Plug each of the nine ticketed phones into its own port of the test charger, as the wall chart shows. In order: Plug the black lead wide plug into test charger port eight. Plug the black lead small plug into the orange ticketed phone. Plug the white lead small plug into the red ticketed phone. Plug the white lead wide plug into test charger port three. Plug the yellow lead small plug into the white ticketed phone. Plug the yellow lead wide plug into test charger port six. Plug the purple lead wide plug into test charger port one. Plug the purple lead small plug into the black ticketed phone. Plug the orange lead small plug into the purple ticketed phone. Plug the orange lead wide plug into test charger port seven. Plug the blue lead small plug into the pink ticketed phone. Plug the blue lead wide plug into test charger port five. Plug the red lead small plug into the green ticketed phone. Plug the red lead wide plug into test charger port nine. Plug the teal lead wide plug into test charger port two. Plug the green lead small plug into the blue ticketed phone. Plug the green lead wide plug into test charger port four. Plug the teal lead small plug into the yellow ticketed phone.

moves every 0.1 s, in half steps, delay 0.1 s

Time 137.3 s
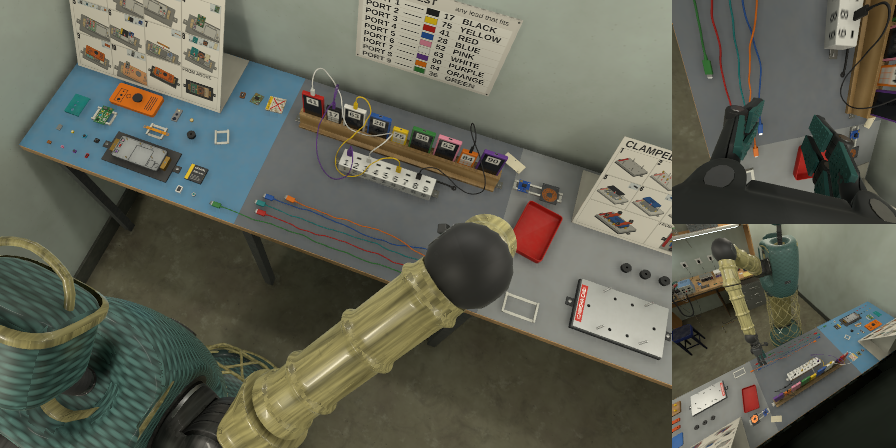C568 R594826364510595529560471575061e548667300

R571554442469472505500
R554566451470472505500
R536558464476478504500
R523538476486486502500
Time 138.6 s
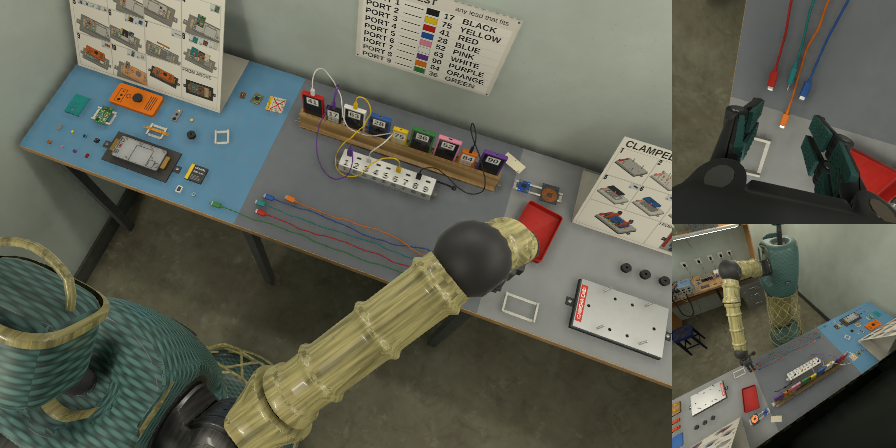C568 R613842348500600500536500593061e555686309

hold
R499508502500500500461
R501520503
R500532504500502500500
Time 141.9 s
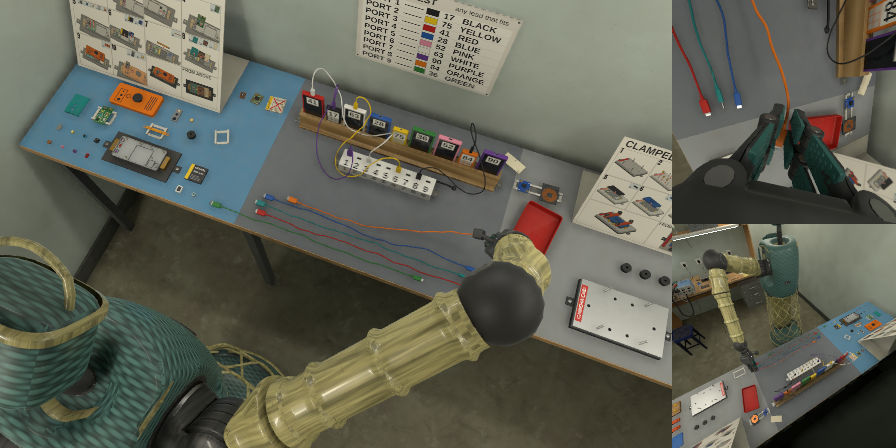C568 R614826366516590541571461558011e560676290

R503440571542530505500
R502438572544528506500
R503436571546526507500
R503438571547524510500
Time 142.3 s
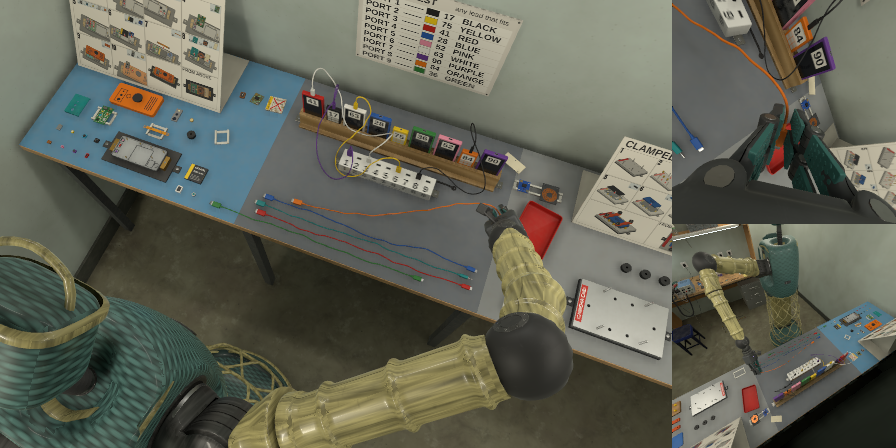C568 R614813381525575562583451526011e568680272

R502442572547522512500e556604410
R503448571547522512500
R503460566544518511500e546630443
R505474561541514512500e536624464
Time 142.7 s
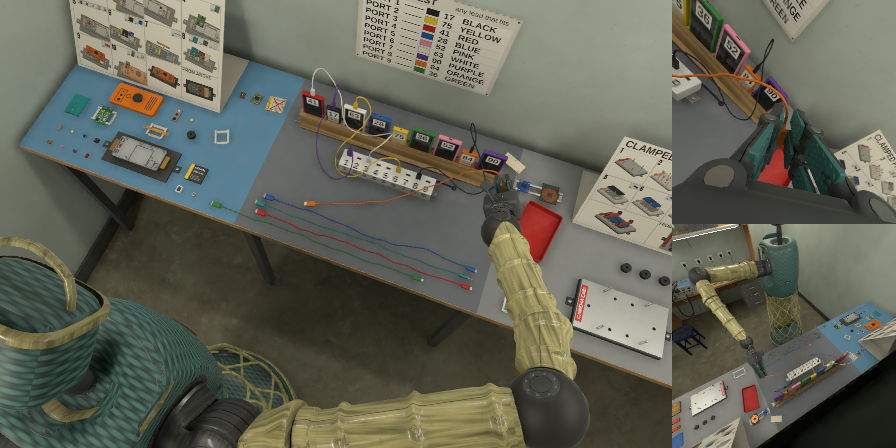C568 R615802396530557577589455498011e579699256

R504486555538512512500e526614484
R503496553535510511500e519606494
R502498550535508511500e513600504
R502504550535506511500e508594515
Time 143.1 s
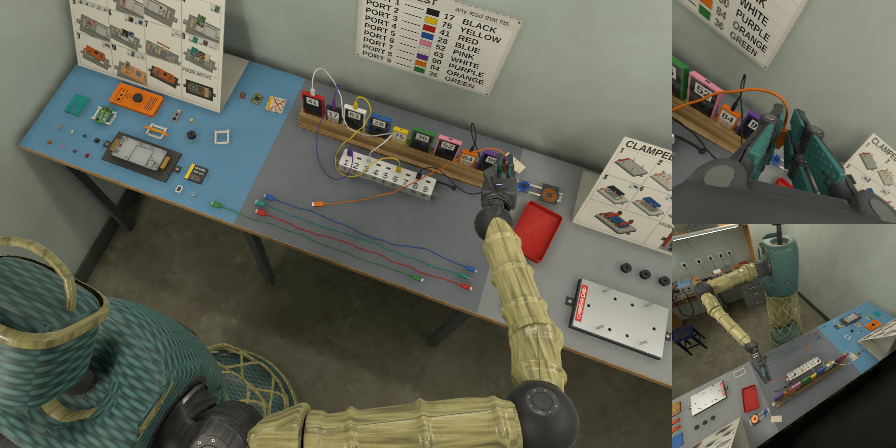C568 R616798410535535587592469476011e585721253

R501510552534506512500
R503514553536506513500
R506518546534504512500e496586534
R507524539532502512500
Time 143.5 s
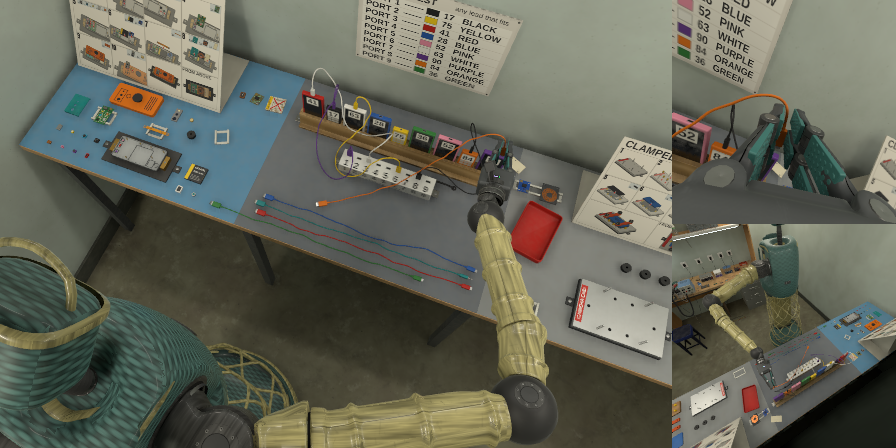C568 R617799421537516592593486465011e586741258

R505528536529502510500
R502538523521502508500
R500534513513500504500
R499526506
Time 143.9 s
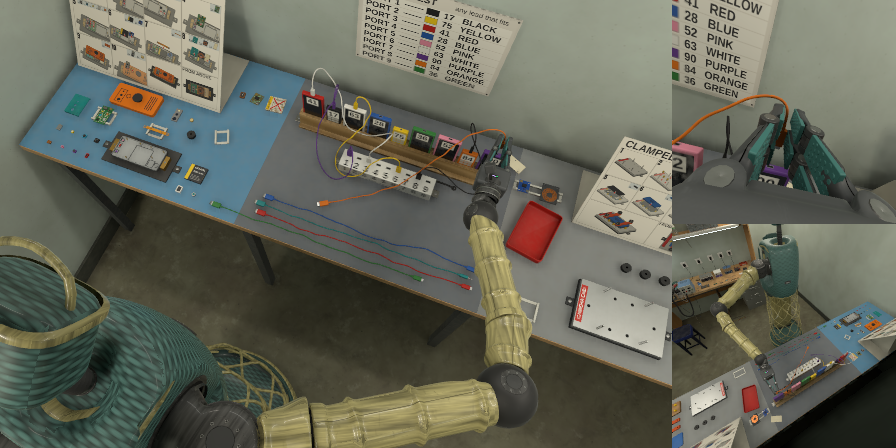C568 R619805428537501593593499463011e584756264

R499514502
hold
R496502500
hold
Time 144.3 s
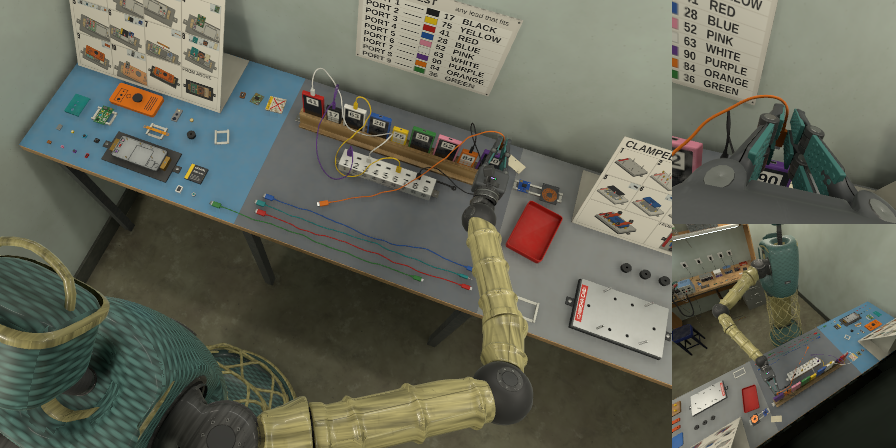C568 R619808428537500593593500463011e583759266

hold
hold
hold
R503508499
R504518500
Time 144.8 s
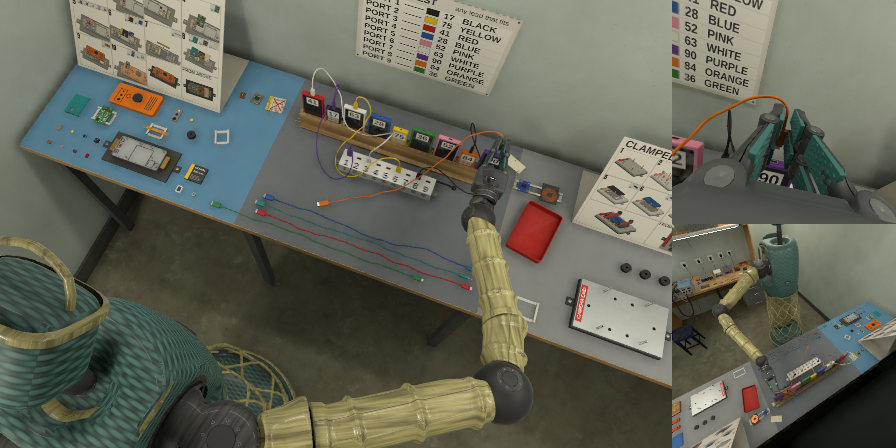C568 R619808428537500593593500463011e583759266

R504524502
R502522501
R498514499
R498508499
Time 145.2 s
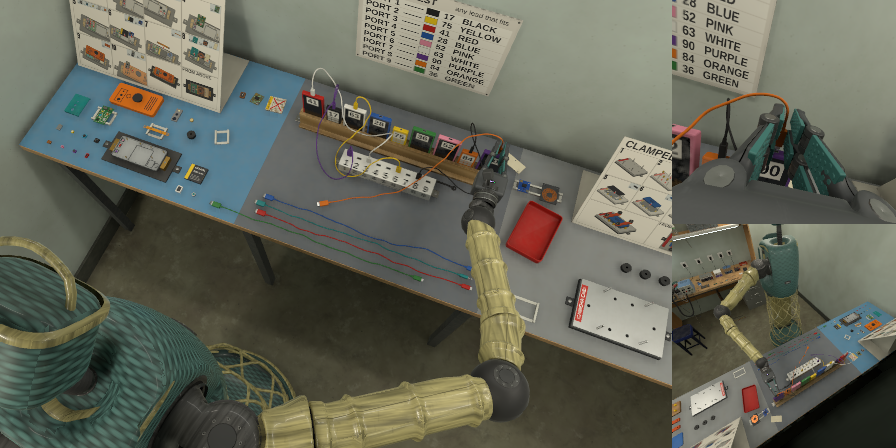C568 R620813428537500593593500463011e582762267

R500508500
R499508502
R497512501
R497516501497500501500
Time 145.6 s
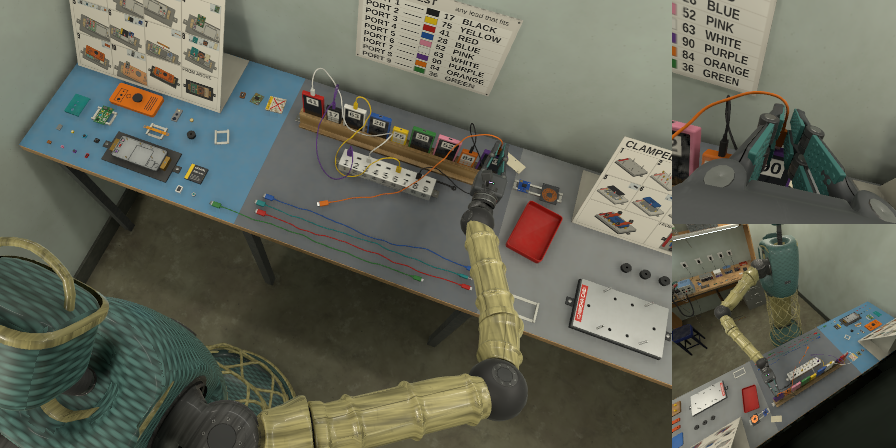C568 R620814428537499593593500463011e582763268

R497520501496500503500
R497522501
R497522501495500502500
hold
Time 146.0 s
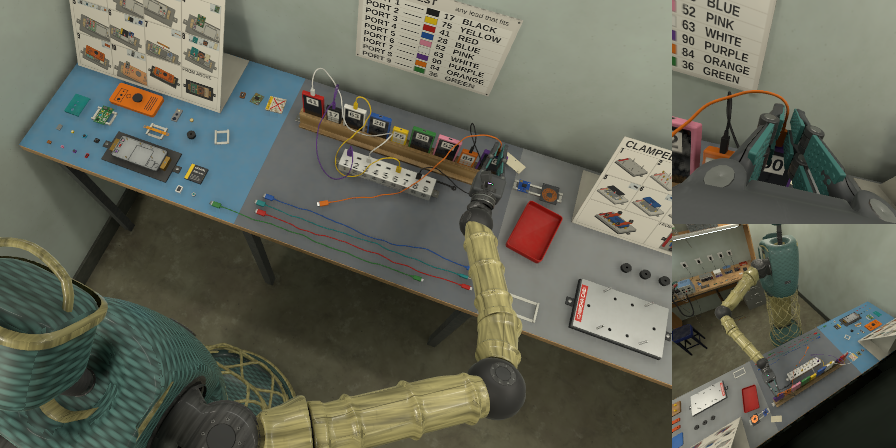C568 R619816428537499593593500463011e582764268

R498510499497500501500
R498504499500500500500
hold
hold
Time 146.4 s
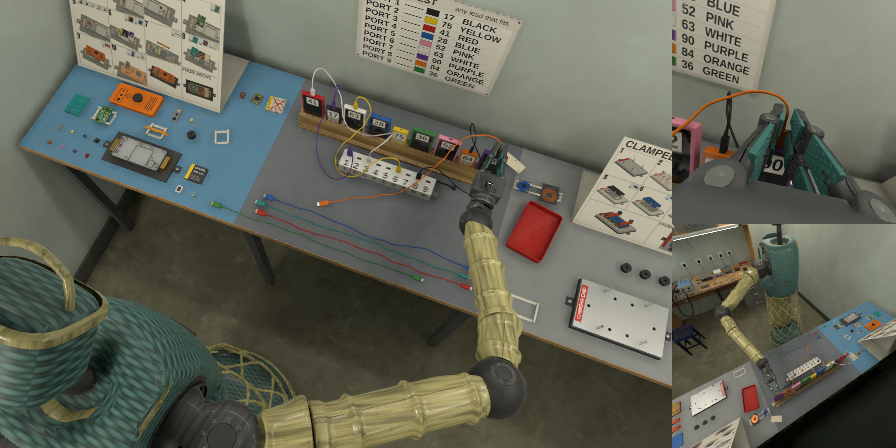C568 R619816428537499593593500463011e582764268

R497502501499498502511
R500502500
R501502498500500500500
hold
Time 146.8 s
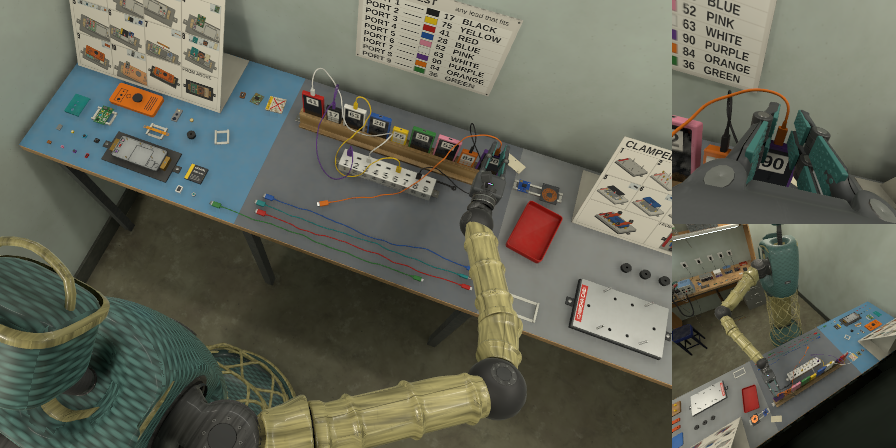C568 R620816428537500593593500463023e582764268

R494498499
R493496492
R491494478
R485490463497500501500
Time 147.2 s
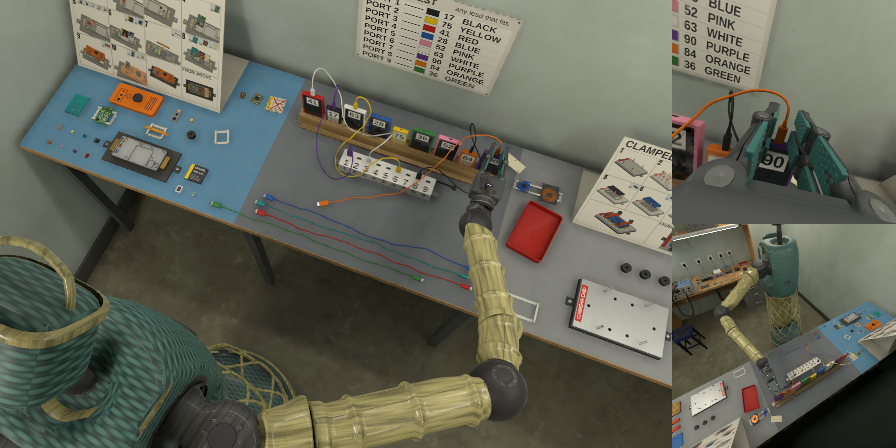C568 R619816427537500593593500463023e582763267

R471488445495500506500
R461486427490500515500
R452486413484500523500
R444488405478502531500
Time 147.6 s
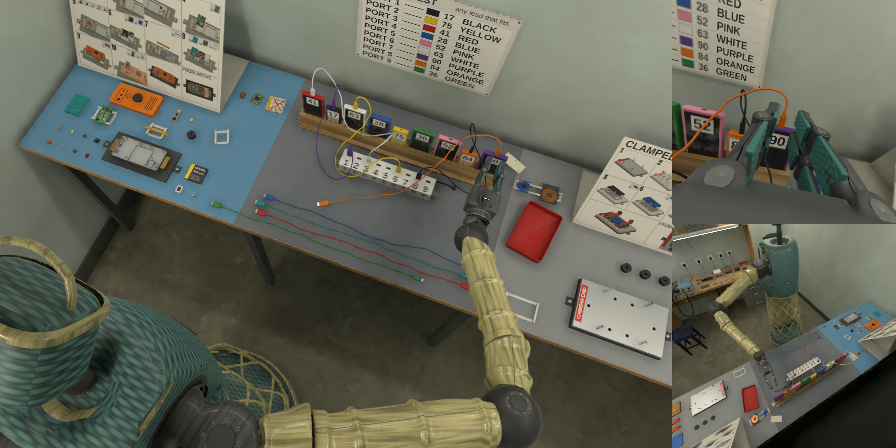C568 R612814413538508592592506462023e585758255

R436492412473504536500
R429496431473504536500
R419502455474506534500
R404510486473510536500
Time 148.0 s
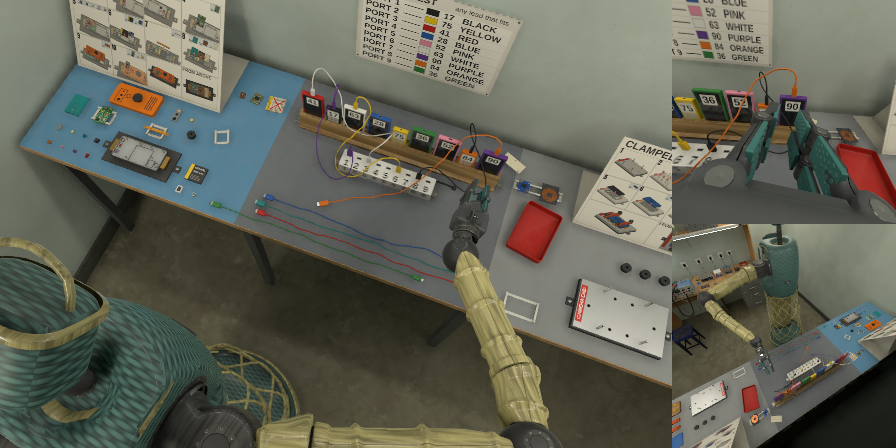C568 R598813395535534587587521456023e586742238

R392516511471512535500
R384518527471512532500
R381518532471512532500
R378518533471514532500
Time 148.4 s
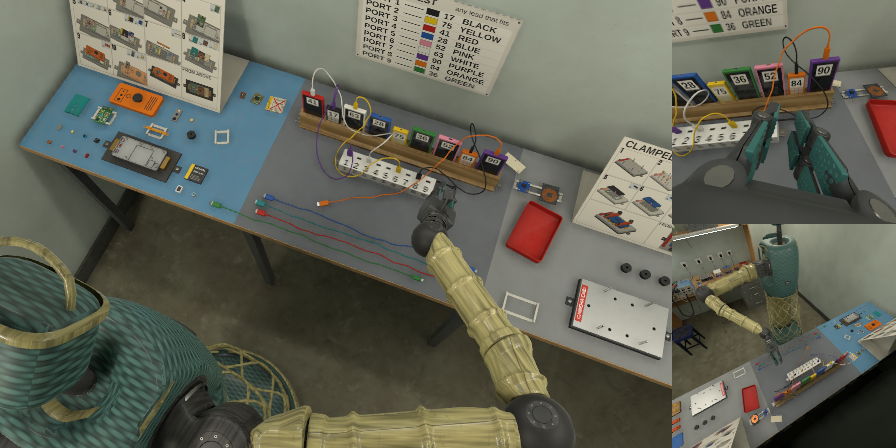C568 R575816397531559575576532443023e586728249

R378520533470516530539
R377518535471518528500
R377518535471518528500
R378518533469520527500
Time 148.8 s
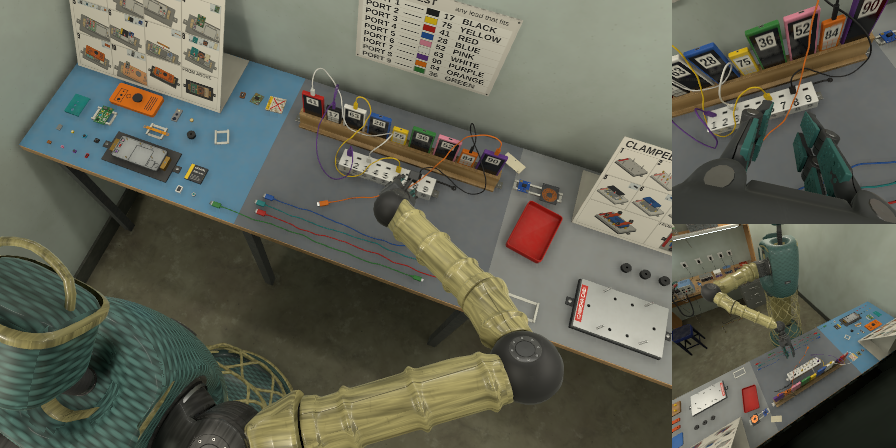C568 R548821403523579556560534428051e581718273

R378518533469520527500e454482620
R378518533470520525500e453496613
R386526528469522522500e451508607
R394542519467524521500e452524601
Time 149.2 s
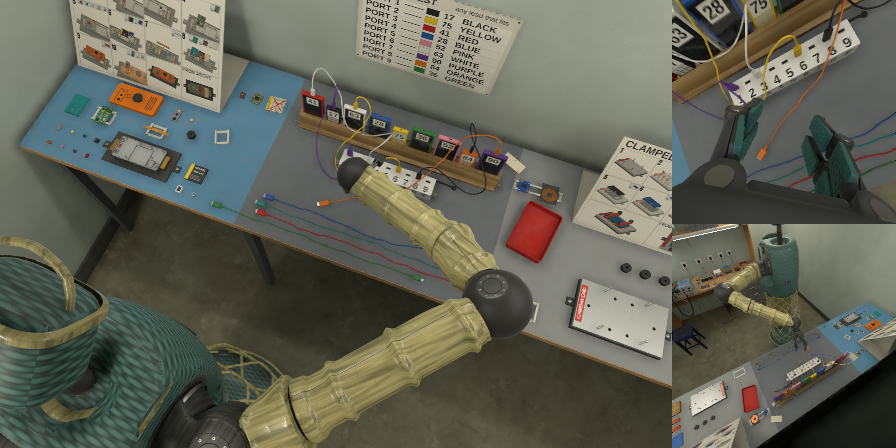C568 R522825410514593533542525413062e571714298

R407556512467524521500
R424566505468522520500
R444562501472520515500
R462544499481514511500
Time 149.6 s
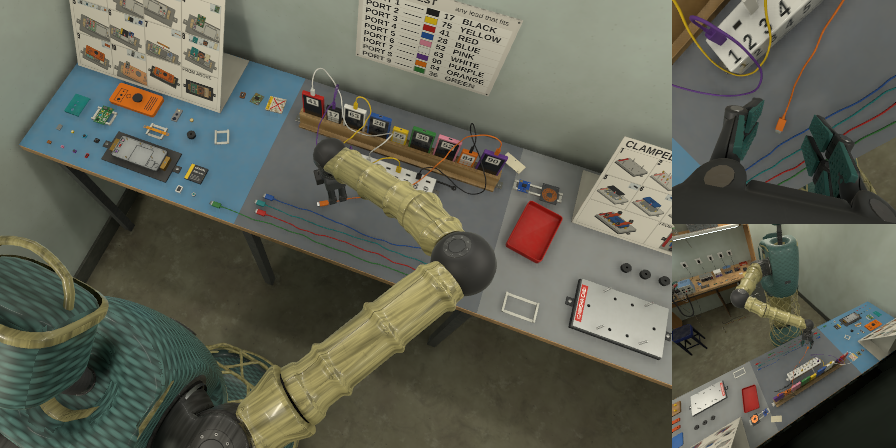C568 R504838412503600507523506403062e561721318

R479524498490506506500
R492510498496502503500
hold
hold
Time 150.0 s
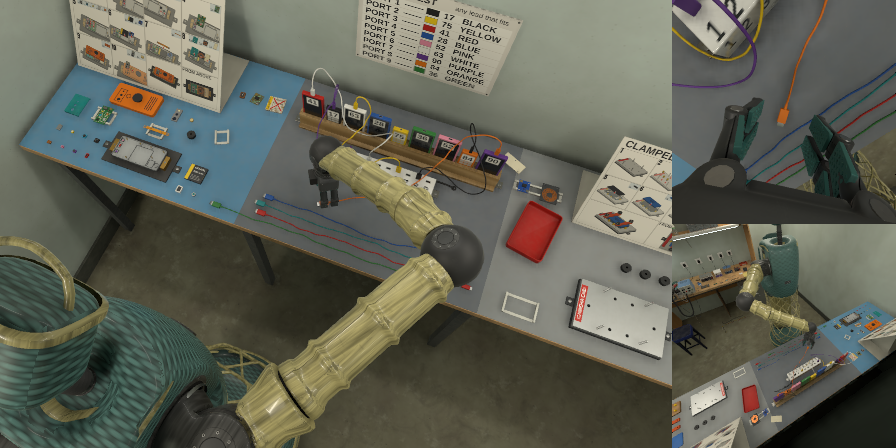C568 R500843411500600500518500402062e558727324

hold
hold
R503500499
hold
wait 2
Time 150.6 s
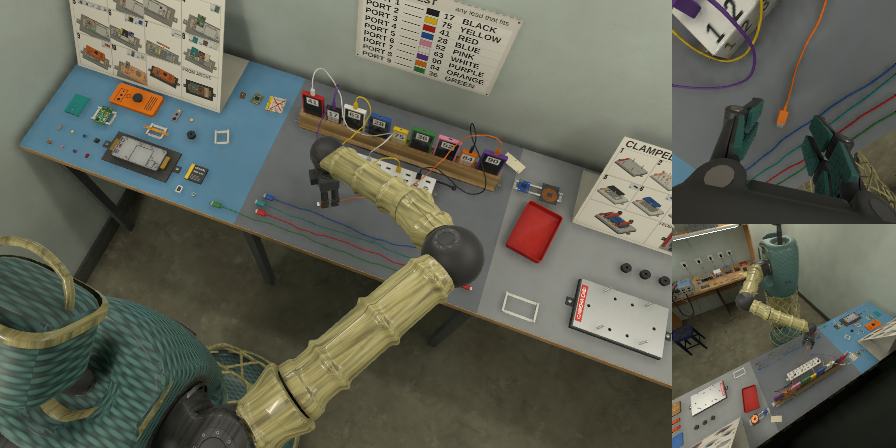C568 R500843411500600500518500402062e558727324

R502508501500500500464
R503518499
R504530500
R506538501
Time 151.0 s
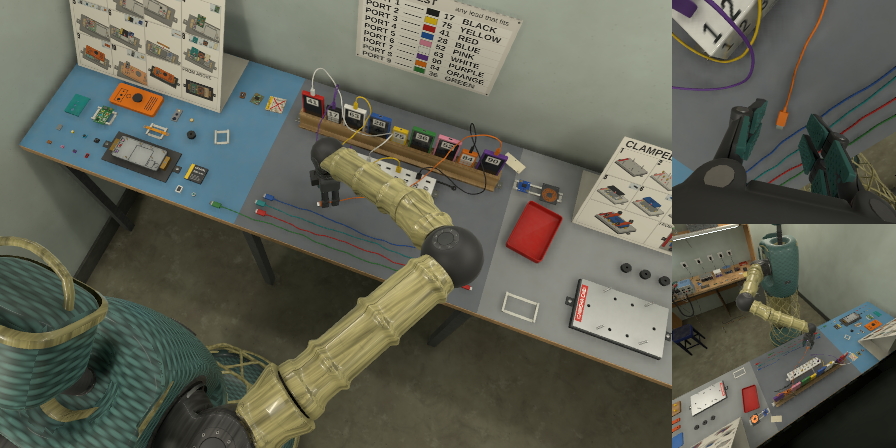C568 R501845411500600500518500402043e558728324

R505542498
R503540499
R502536501
R499528502
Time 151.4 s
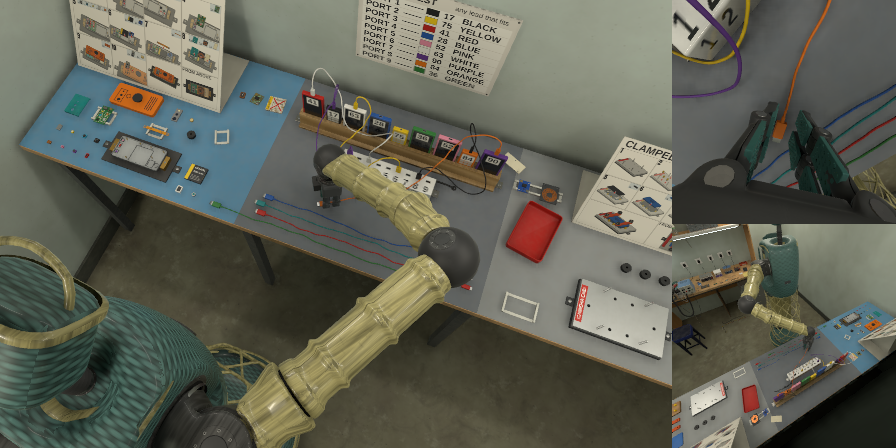C568 R502854411500600500518500402026e557733325

R497518501
R498510499
hold
hold
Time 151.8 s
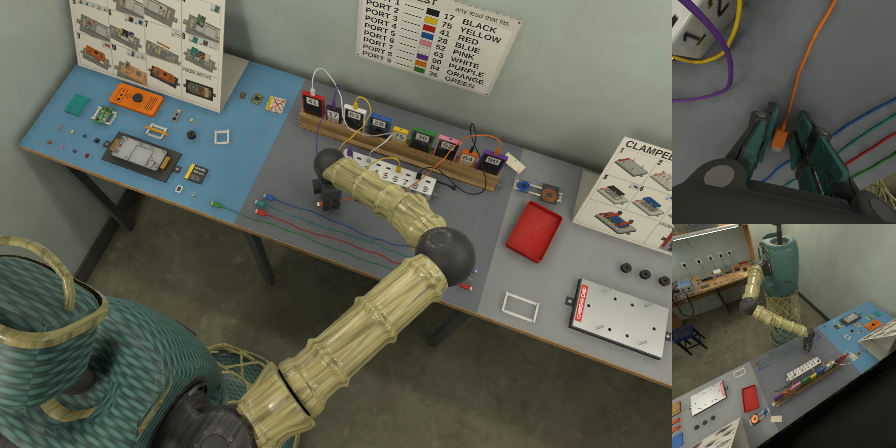C568 R502858411500600500518500402026e556736326

R500504500500500500474
hold
R500504500
hold
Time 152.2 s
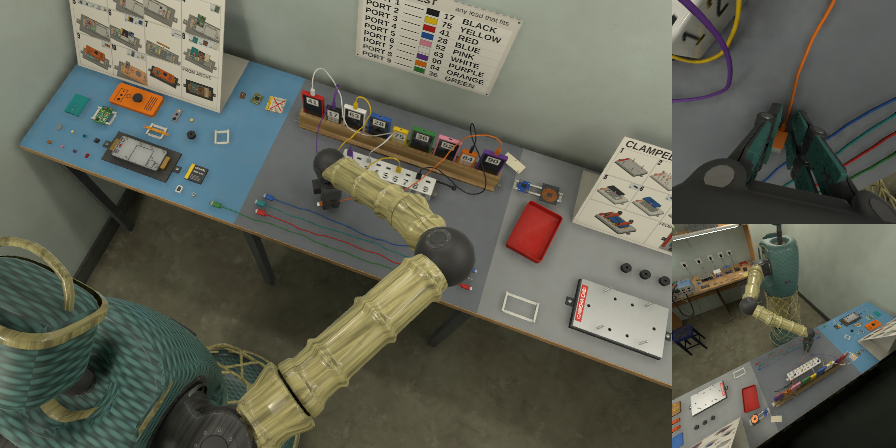C568 R502858411500600500518500402015e556736327

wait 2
R500496500
R500486500
R506464501506496496500
R513446502515490492500
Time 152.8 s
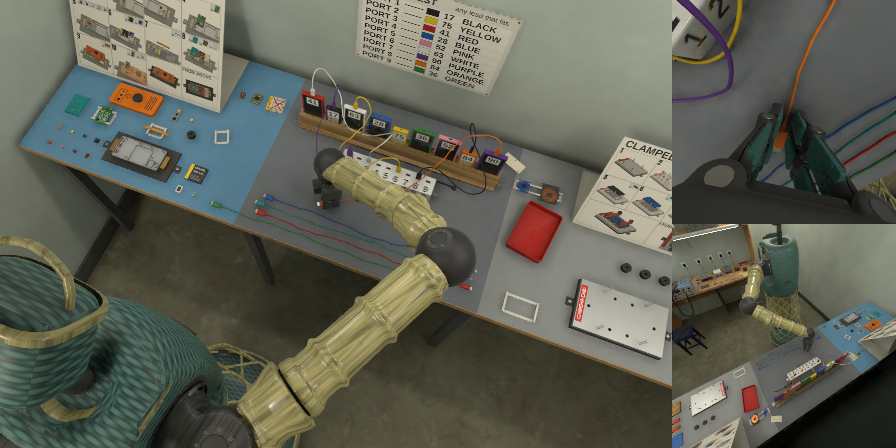C568 R502857411500600500518500402015e557735326

R525432504524482487500
R534426504531476482500e529444450
R538424504535474479500
R542428501537474476500
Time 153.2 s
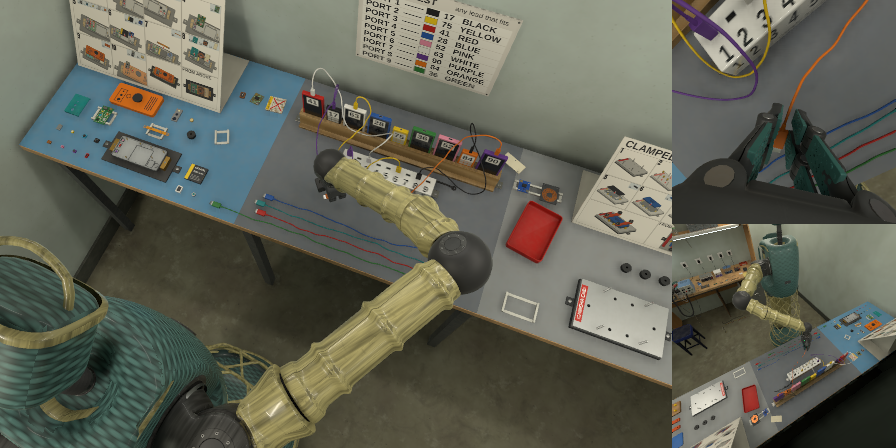C568 R507843412508598518531515406015e562724318

R548438497538474474500
R557454488536476473500
R567468482535476470500
R576480478534478468500
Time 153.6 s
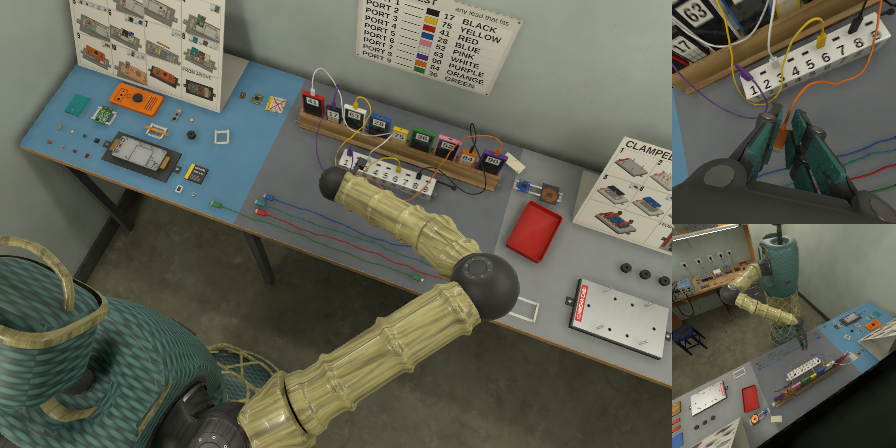C568 R518829412519586547553531421015e569715304

R578484478532480467500
R575488484532482467500
R572494500533484465500
R570500517533484461500
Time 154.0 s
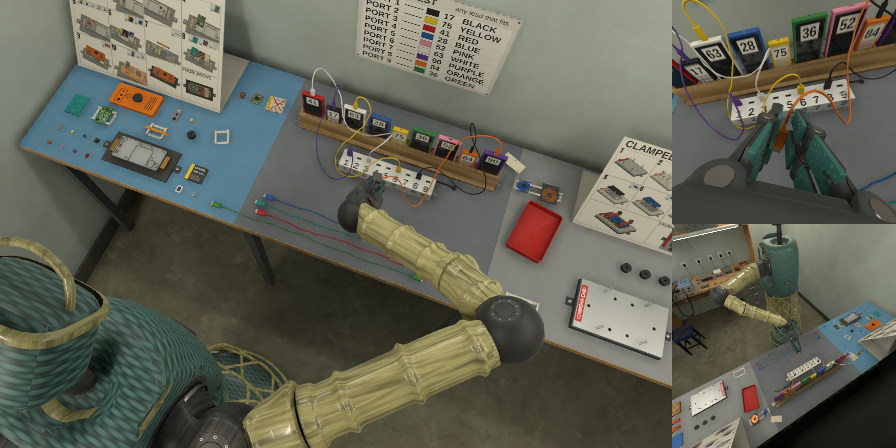C568 R534825407528566570573533440015e578721286

R565508535531486460500
R561512548531490460500
R555516552531492460500
R551520550531492460500
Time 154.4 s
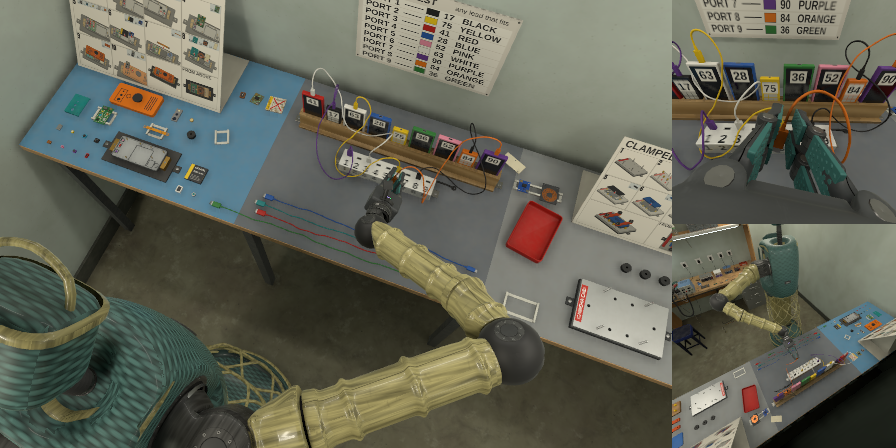C568 R549825414535538586587522455015e581735282

R543524548529494461500
R533530541527498464500
R521534530520500474500
R511536519513500484500
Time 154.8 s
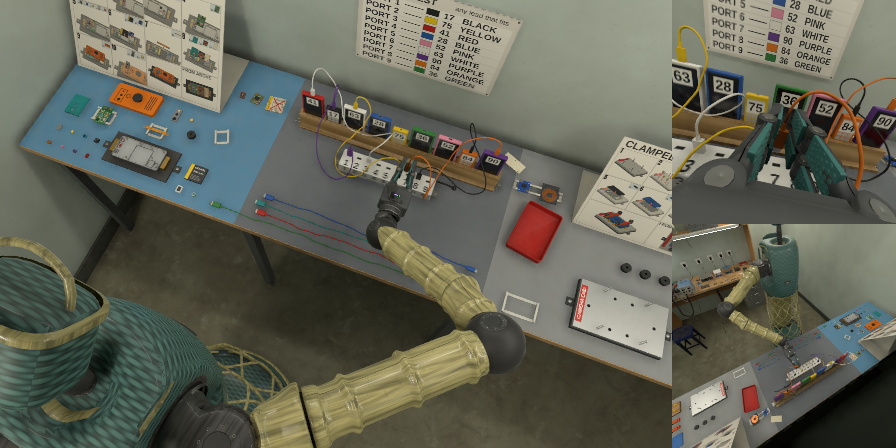C568 R558830425537508593593505463015e578749289

R504528509
R503518504
R499508502
hold
